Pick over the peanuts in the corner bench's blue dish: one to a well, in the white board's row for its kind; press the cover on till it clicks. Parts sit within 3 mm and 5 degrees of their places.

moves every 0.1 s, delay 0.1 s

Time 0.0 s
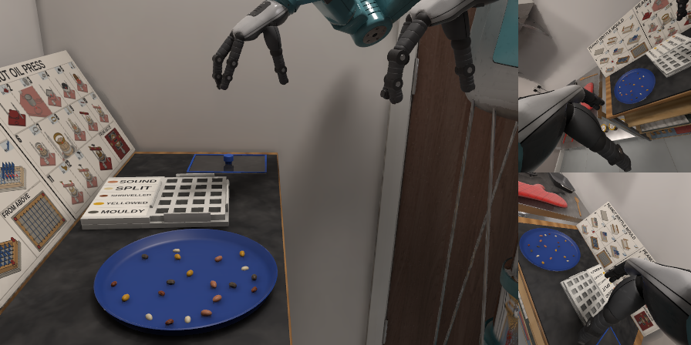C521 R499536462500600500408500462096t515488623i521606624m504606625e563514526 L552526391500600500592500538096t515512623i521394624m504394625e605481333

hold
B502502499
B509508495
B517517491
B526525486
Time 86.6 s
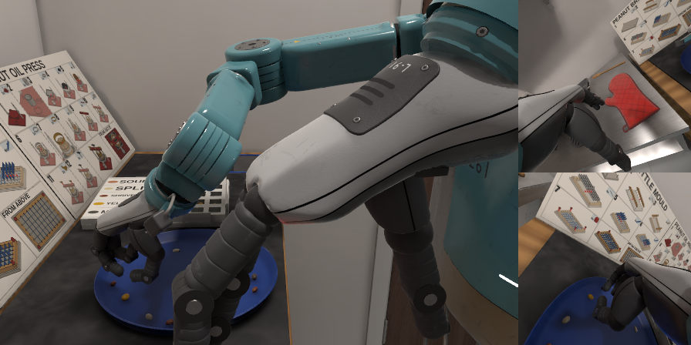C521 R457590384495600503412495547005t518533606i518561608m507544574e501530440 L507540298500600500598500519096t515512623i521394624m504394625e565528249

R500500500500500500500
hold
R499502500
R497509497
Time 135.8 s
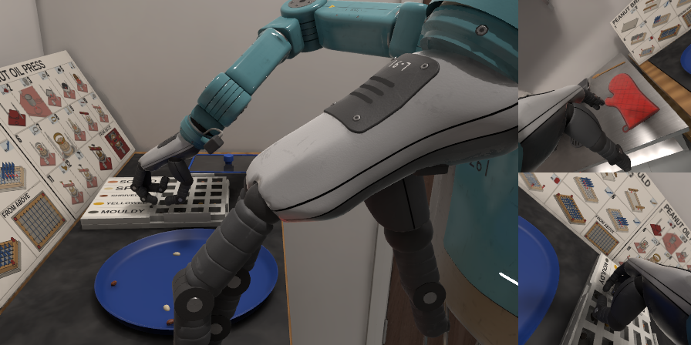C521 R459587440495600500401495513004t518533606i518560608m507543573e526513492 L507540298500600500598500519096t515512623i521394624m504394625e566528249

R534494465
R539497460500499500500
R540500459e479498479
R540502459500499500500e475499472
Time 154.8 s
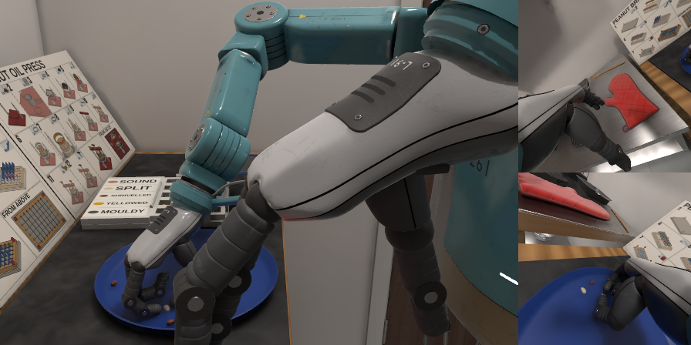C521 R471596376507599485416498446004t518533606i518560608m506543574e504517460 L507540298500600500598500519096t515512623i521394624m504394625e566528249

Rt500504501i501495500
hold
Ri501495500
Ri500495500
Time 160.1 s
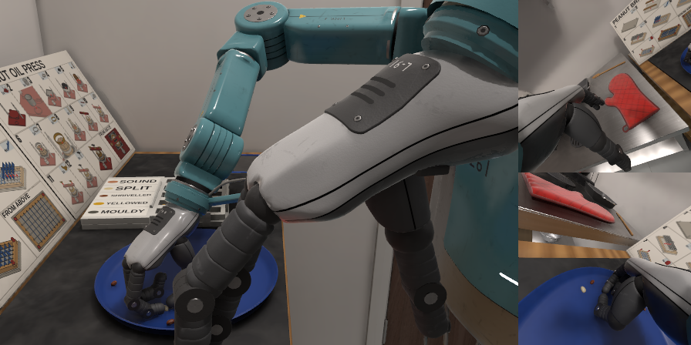C521 R470596376508599486420498440000t518536605i519555607m507543573e504517460 L507540298500600500598500519096t515512623i521394624m504394625e566528249

Rm500500497
R501501501
R501498501m500500497
R501496501e500493500
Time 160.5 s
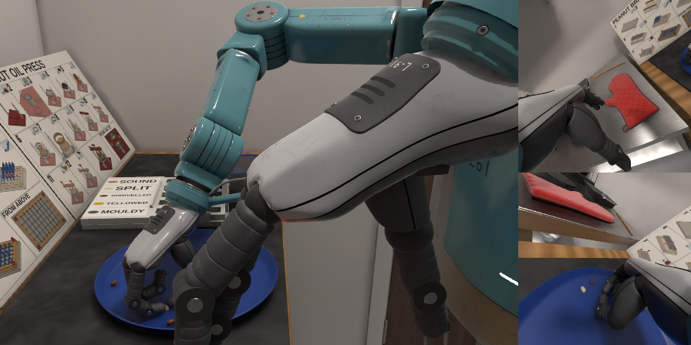C521 R470596376508599486420498440000t518536606i519554608m507543569e504517460 L507540298500600500598500519096t515512623i521394624m504394625e566528249

R500494500t501503499m500500497
R500493499m500501498
R500492500
R500491500
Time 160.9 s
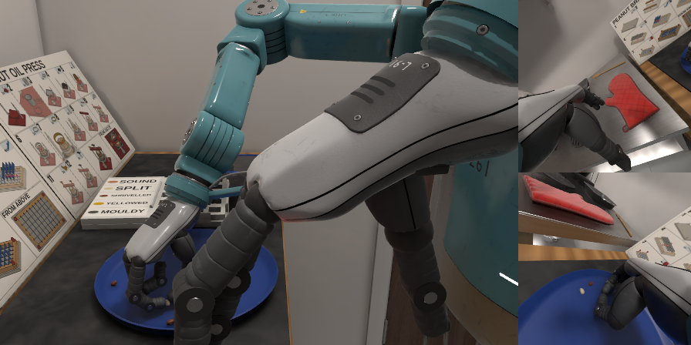C521 R471594376509599486420498440000t518536606i519554608m507544566e504515460 L507540298500600500598500519096t515512623i521394624m504394625e566528249

R500492500
R500495500
hold
hold
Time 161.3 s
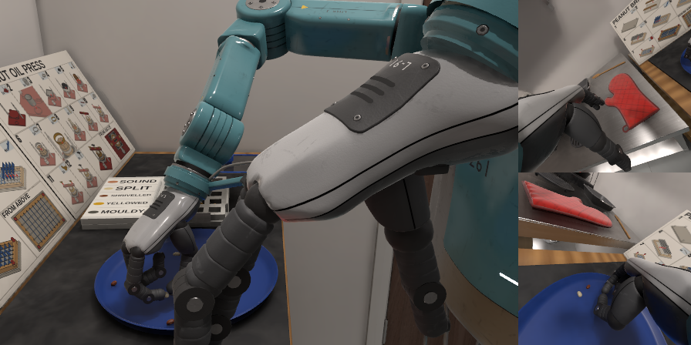C521 R471591376508599486420498440000t518536606i519554608m507544566e504513461 L507540298500600500598500519096t515512623i521394624m504394625e566528249

hold
R498497503
R497494507
R494494512
R491496517
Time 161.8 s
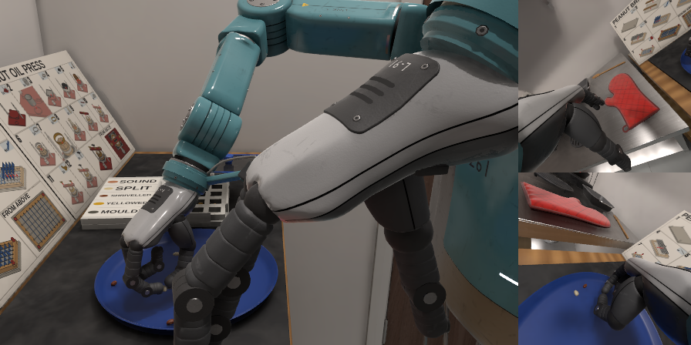C521 R470589378508599486420498440000t518536606i519554608m507544566e505512462 L507540298500600500598500519096t515512623i521394624m504394625e566528249

R488498524
R486499529
R484500534e510499520
R481500538t500503499e512505523
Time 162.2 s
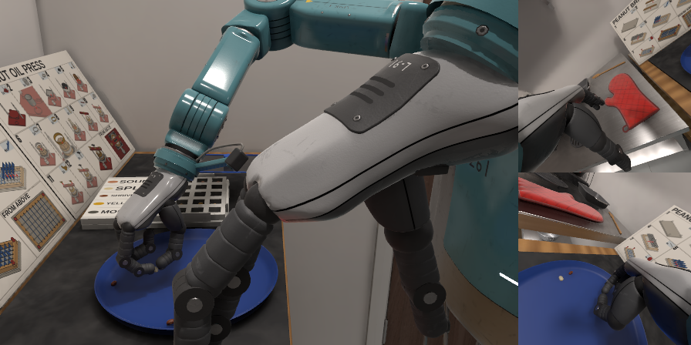C521 R465589388509599486420498440000t518536606i519554608m507544566e508510468 L507540298500600500598500519096t515512623i521394624m504394625e566528249

R481501540m500500501e513509524
R481501540
R481501539
R480499539t500502499m500500501
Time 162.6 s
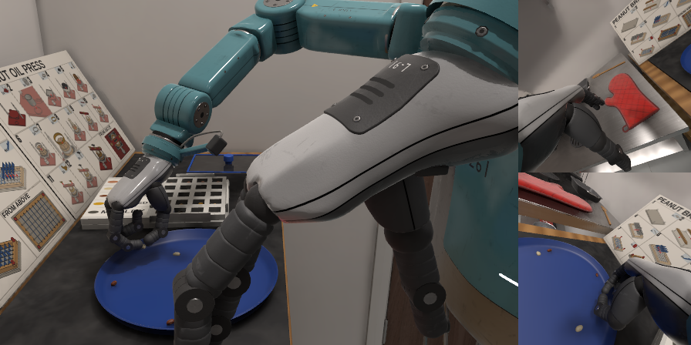C521 R457589405509599486420498440000t518538606i519553608m507544567e513512477 L507540298500600500598500519096t515512623i521394624m504394625e566528249

R480500540500499500500t500501500
R482501539i501498500
R489500524
R496500508t500502499i501498499
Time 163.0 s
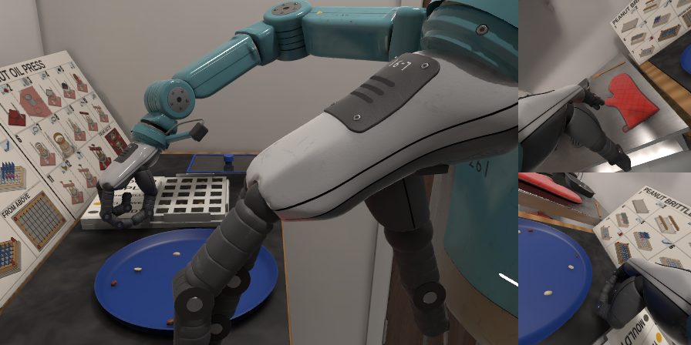C521 R449589422509599485420498439000t518539606i519552607m507544567e517516483 L507540298500600500598500519096t515512623i521394624m504394625e566528249

Ri500498499m500500499
hold
Rt500501500
R500500500m499500500
Rm500500501
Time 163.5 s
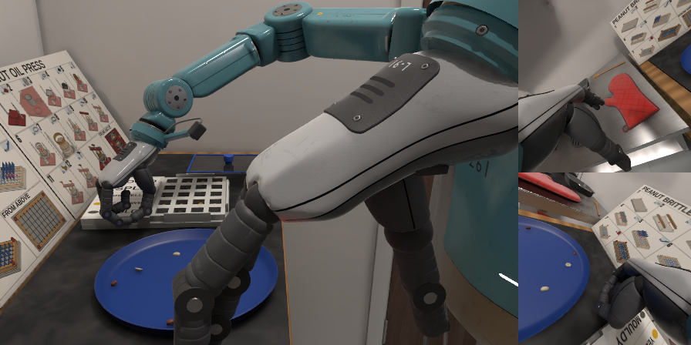C521 R449589422509599486421498439000t518539606i520551607m506544567e518517484 L507540298500600500598500519096t515512623i521394624m504394625e566528249

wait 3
R502494494501496501500
R504488486502491502500t500499500i500502500m499500502
R507489475503483504500t500496500i499506500m499498504
R510495465503476506500t500495500i499509500m500499504
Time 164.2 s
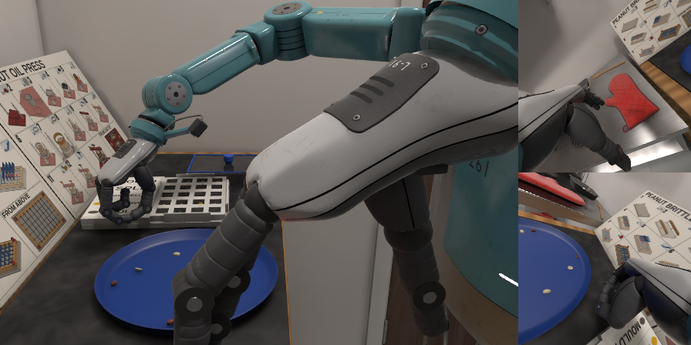C521 R449586420508599488425498434000t518539606i519551607m507544568e517516483 L507540298500600500598500519096t515512623i521394624m504394625e566528249

R511500460503473507500t500495501m500500505
R511503461503474508500m500500502
R509512471502480506500m500500502e489508482
R506520482501487504500m500500501e492511486
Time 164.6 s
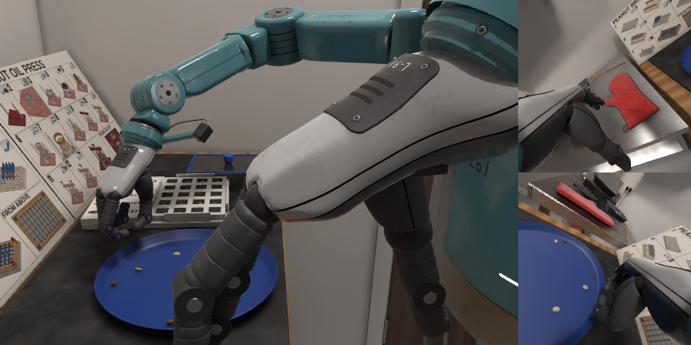C521 R453586404501600494453496412003t518534606i519560607m506543573e512519476 L507540298500600500598500519096t515512623i521394624m504394625e566528249

R502516492500494502500e496509493
R501507497
hold
hold
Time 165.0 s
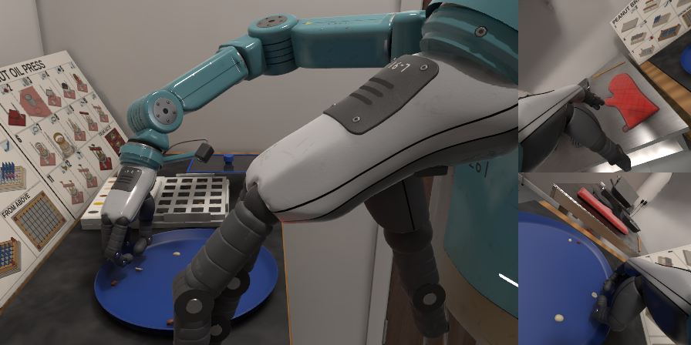C521 R455591399498600495465495407004t518533607i518560607m506543574e510522473 L507540298500600500598500519096t515512623i521394624m504394625e565529249

hold
hold
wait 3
R503505498500489500500
R505510497500480500500
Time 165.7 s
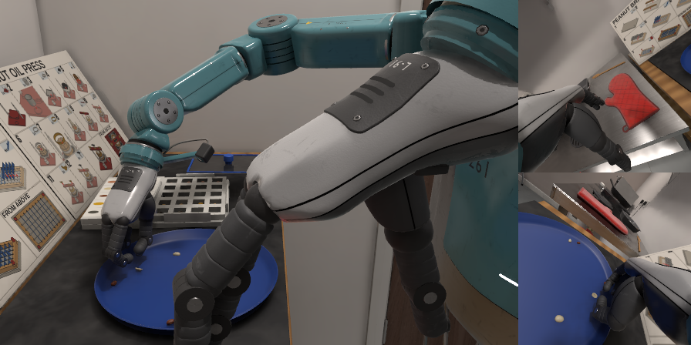C521 R455591399498600495464495407004t518533607i518560607m506543574e510522473 L507540298500600500598500519096t515512623i521394624m504394625e565528249

R504510497500484500500
R501508499
R500506500
R500506500
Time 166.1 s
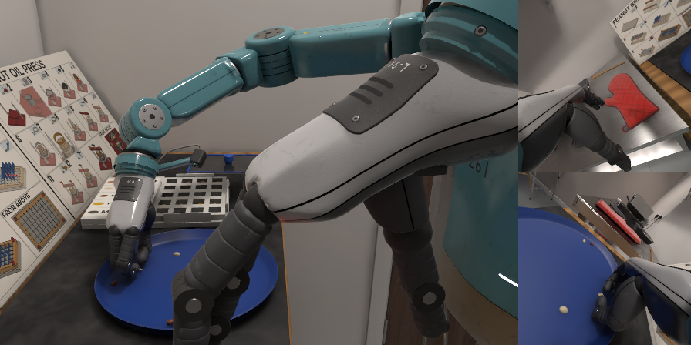C521 R456595398499600495484495401004t518533607i518560607m506543574e509527470 L507540298500600500598500519096t515512623i521394624m504394625e565528249

hold
Rt500503500i500498500
Rt500505500i500495500
hold
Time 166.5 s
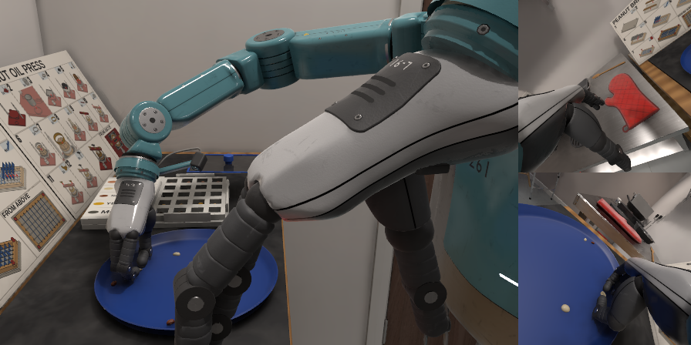C521 R456596398499600495483495402003t518534606i518560607m506543574e509528469 L507540298500600500598500519096t515512623i521394624m504394625e565528249

Ri500495500
Ri501496500
Ri501496500
Rt500501500i500501500
